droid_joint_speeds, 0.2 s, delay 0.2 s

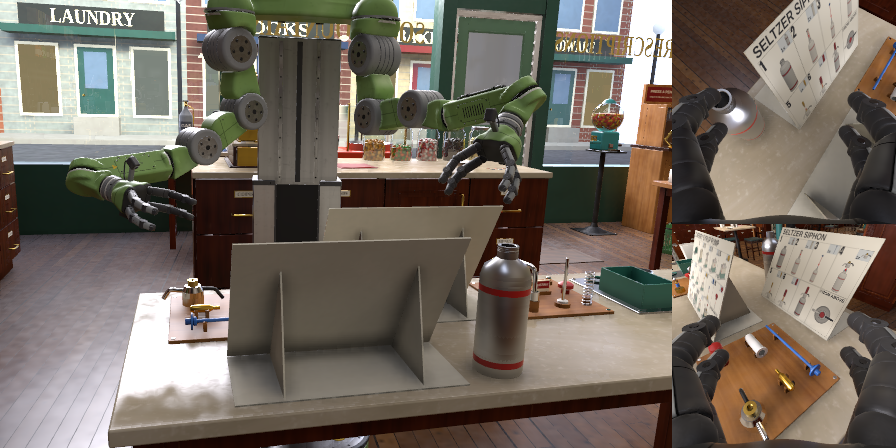R joints 53 -16 61 40 131 -145 46, 442 -306 231, 48 84 -24, 87 -50 0, 114, tips 18 -65 147, 18 65 147, -18 65 147, -18 -65 147. L joints 30 9 78 16 80 -111 54, 637 316 327, 47 -53 -70, -75 -67 0, 114, tips 18 65 147, 18 -65 147, -18 -65 147, -18 65 147. Torso joints 792. Base. Camera 1767 -99 493, -97 12 -21, 11 99 3

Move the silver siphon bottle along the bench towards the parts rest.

[0.01, 0.02, -0.01, -0.03, 0.02, -0.02, 0.00, 0.09, 0.000, 0.000, 0.000, 0.000, 0.000, 0.000, 0.000, 0.000, 0.000, 0.000, 0.000, 0.000, -0.01, -0.03, 0.03, 0.01, -0.01, 0.00, 0.01, 0.09, 0.000, 0.000, 0.000, 0.000, 0.000, 0.000, 0.000, 0.000, 0.000, 0.000, 0.000, 0.000, 0.000, 0.063, 0.194, -0.07]
